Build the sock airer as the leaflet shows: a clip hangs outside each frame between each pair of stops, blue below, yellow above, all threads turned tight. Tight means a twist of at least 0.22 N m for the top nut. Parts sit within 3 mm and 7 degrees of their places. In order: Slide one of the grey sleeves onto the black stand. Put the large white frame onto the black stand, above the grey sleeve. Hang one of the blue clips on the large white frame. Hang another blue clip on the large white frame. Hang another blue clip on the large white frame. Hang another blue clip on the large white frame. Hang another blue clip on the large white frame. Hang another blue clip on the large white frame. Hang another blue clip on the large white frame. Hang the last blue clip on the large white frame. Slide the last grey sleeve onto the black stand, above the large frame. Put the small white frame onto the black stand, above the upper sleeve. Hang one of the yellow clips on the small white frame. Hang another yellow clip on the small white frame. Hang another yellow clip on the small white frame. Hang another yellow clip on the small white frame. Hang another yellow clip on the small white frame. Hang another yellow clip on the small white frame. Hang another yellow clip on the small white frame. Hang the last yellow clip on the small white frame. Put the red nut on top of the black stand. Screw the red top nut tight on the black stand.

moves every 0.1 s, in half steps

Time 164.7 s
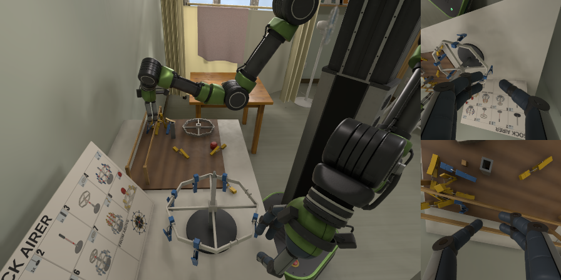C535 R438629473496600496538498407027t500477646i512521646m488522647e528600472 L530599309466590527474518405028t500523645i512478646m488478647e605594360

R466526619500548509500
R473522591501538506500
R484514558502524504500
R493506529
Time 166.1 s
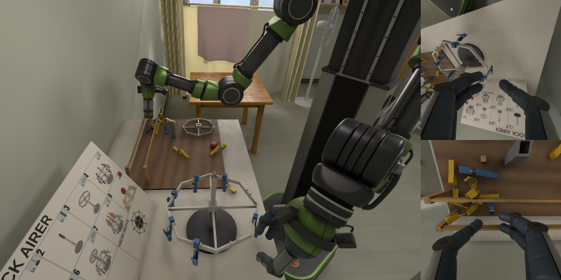C535 R432634488491600498516499401027t500477646i512521646m488522647e524598478 L530599309466590527474518405028t500523645i512478646m488478647e605594360

R502524499
R502528499500502500500
R501528497
R501526497
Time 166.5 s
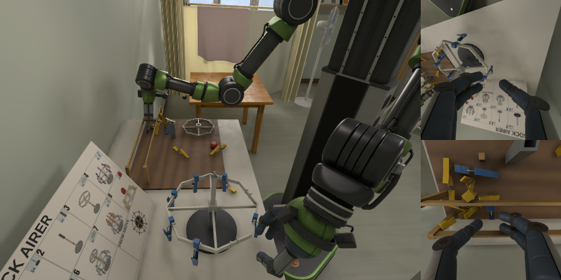C535 R432639488492600498516499401027t500477646i512521646m488522647e525598478 L530599309466590527474518405028t500523645i512478646m488478647e605594360

R499526498
R500524500
R502522499
R502518499499502503500
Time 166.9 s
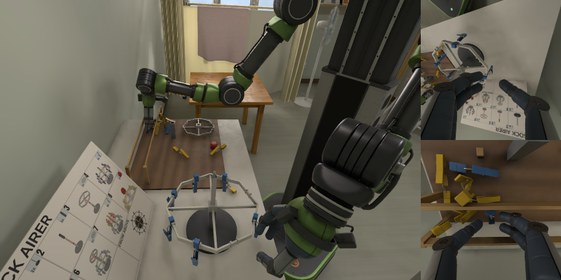C535 R432643488492600498515499401027t500477646i512521646m488522647e525598478 L530599309466590527474518405028t500523645i512478646m488478647e605594360

R501518497
R501518497
R502516499
R502512499
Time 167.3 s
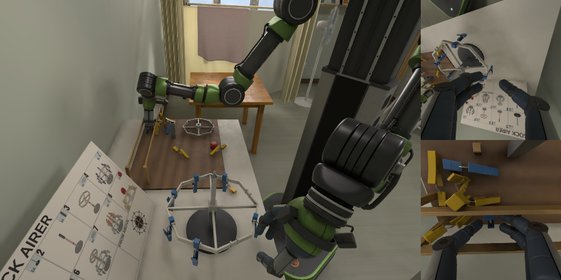C535 R432647487491600497515499401027t500477646i512521646m488522647e525599478 L530599309466590527474518405028t500523645i512478646m488478647e605594360

R502510499
hold
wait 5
R504496498
hold
